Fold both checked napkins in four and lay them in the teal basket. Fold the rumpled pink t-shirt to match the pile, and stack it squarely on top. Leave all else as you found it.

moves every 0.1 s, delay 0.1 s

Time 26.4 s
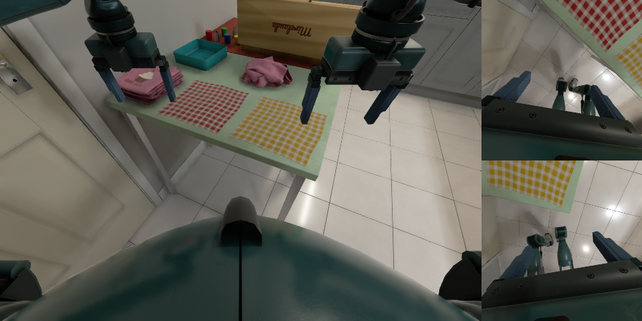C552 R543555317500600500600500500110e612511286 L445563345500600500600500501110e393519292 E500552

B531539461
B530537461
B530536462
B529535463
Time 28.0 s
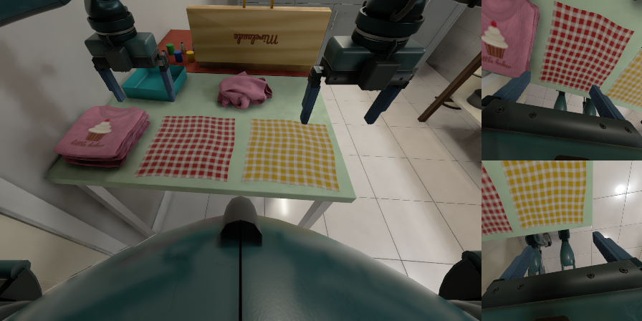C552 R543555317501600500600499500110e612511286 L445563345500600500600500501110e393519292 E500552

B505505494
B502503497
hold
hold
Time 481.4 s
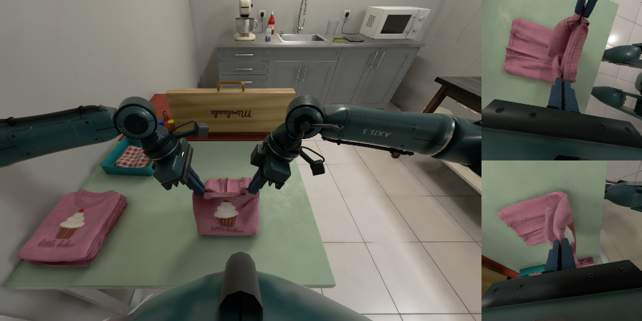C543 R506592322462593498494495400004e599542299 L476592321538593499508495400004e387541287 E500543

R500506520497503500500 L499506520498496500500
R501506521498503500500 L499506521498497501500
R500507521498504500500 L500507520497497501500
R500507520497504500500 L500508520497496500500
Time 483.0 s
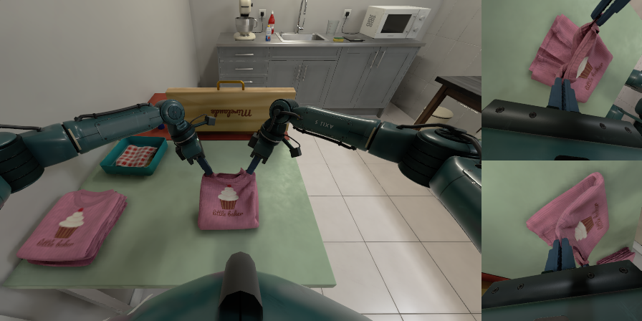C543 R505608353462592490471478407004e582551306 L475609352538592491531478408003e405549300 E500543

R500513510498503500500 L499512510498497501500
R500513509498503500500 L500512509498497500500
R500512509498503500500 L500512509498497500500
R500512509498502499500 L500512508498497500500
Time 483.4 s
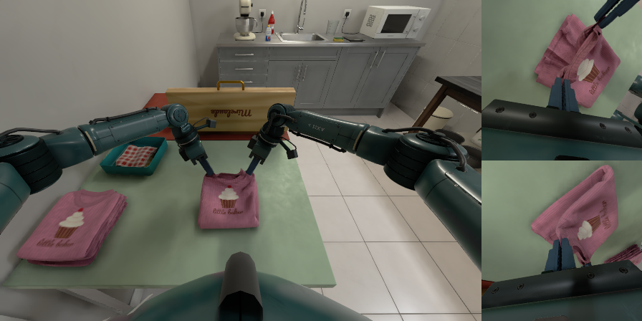C543 R505614357462592489466475409004e577553307 L475614357538592490536475410003e410551302 E500543

R500512508498502499500 L500512508498497501500
R500511507498503499500 L500512507498497501500
R501511506498503500500 L500511506
R501512505498503500500 L500511505499498500500
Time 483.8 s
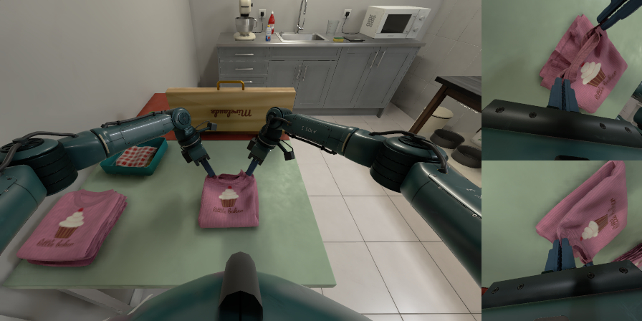C543 R505618360463592488463473411004e572556308 L475619360537592488539473412003e415554303 E500543

R500511503 L500510504498497500500
R500507502499502500500 L500507502
hold
hold
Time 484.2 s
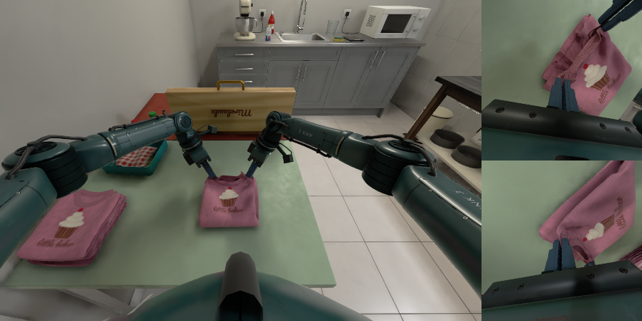C543 R505622362462592487460471413004e569558308 L475622361538592487542471414003e418556304 E500543

hold
hold
hold
R500499501
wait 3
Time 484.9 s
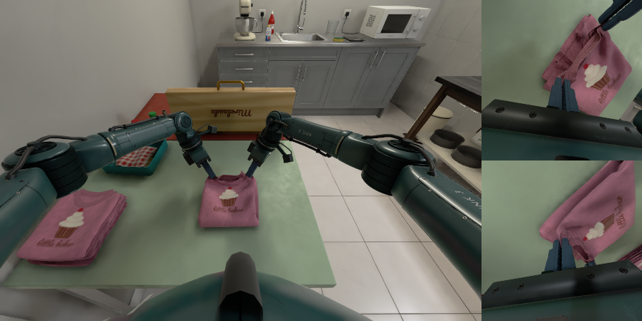C543 R505622362462592487460471413004e569558308 L475622361538592488542471414003e418556304 E500543

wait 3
R500505501 L499504502
R501509503501500500500 L499509503501500500500
R501511504 L499511504
R501510504501500499500 L499509504501500500500
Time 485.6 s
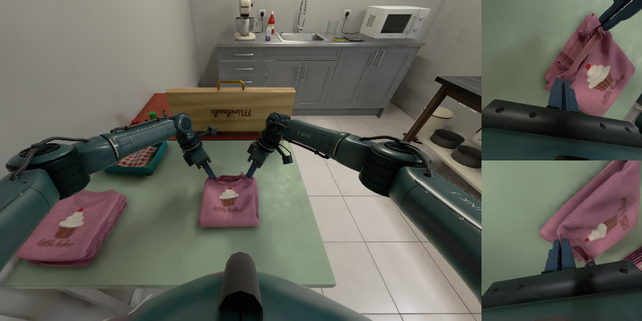C543 R506624363462592488460472413004e568558308 L475625362538592488542472413003e419557304 E500543

R500508503501500499500 L500508503501500500500
R500507503502500500500 L499507503
R501505503 L499505503502500500500
R501503502501500500510 L499503503502500500510e500497500
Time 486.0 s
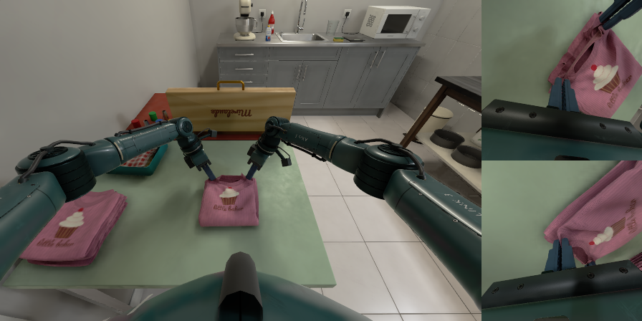C543 R506628364463592489460474412004e566560308 L475628363538592489541473413003e420559304 E500543

R500501502501500500504 L499502502501500500505
R500501502501500500506 L499500502501500500509
R500500502501500500500 L500500501
R501499501502500500512 L499499501501500500511
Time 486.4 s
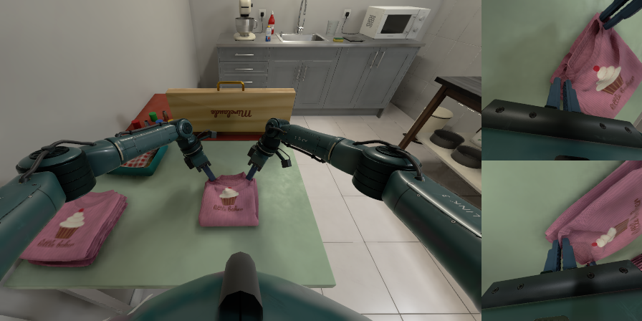C543 R506629365463592490460475412006e565561307 L474629364538592491541475412007e421559304 E500543

R501499501 L499499501502500500500
R501499501501500500518 L499499501502500500517
R500499502501500500500 L500499502
R501499502502500500515 L499499503501500500500
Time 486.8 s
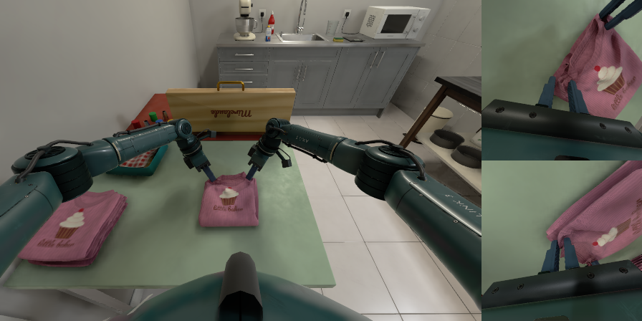C543 R506628365463592492460476411015e566560307 L474629365538592493541477412024e419559304 E500543

R502499504503500500500 L499499504503500500500
R502499506504500500500 L498499505504500500504
R502499507504500500500 L497499507505500500500
R503499509505500500504 L497499509505500501500
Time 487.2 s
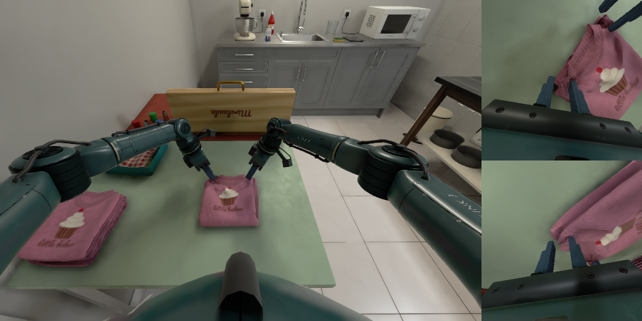C543 R507628367462593496461481410026e568560307 L474628367538593497541480411028e419558304 E500543

R504498509505500500500 L497498508505500500500
R504497507505500500500 L497497507504500500500
R504495505504500500500 L496495505504500500500
R503492503503500500500 L496492503504500500503
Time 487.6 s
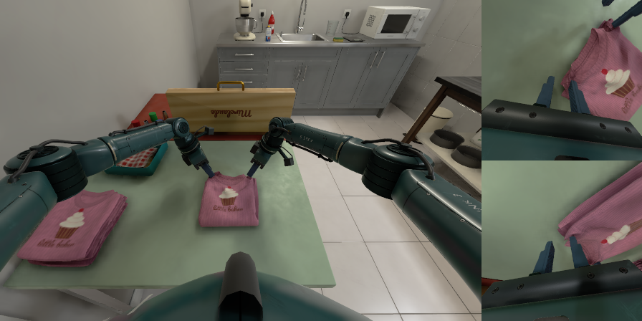C543 R508627371462593503461487409030e569560307 L472627370537593503541487410028e417558303 E500543

R504488502503500500500 L496489502503499500500
R504486501503500500500 L496486502503500500500
R504485501503500500500 L496485502503500500500
R504485501503500500500 L495485501503500500500
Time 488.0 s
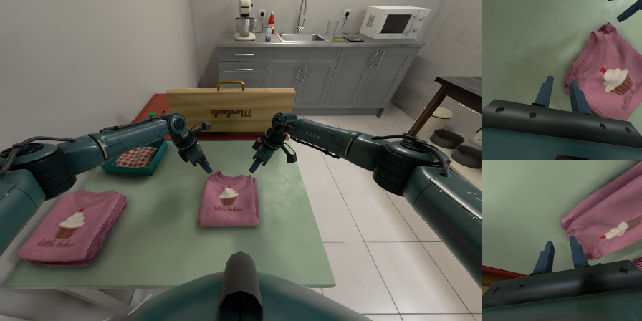C543 R510622371462592507460491409030e573557307 L470622371537592508541491409031e414556302 E500543

R505486500503498499500 L495487499502501501500
R506488498502497498500 L495488498502503502500
R506488496501496498500 L494488496502504502500
R507489495501496498500 L492488495501504502500
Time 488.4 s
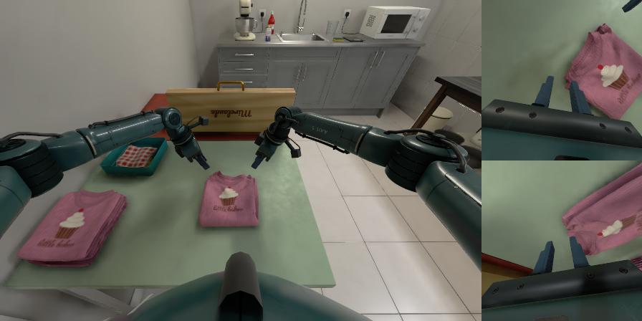C543 R512616371464593509463495407030e578554307 L468617370536593510539495408031e410553301 E500543

R508489493502496498500 L492489493501504502500
R509489491502496498500 L492489491501504502500e488490495
R509488489501496498500 L491489489501504502500e487489495
R510489488501496498500e515490496 L490489488501504502500
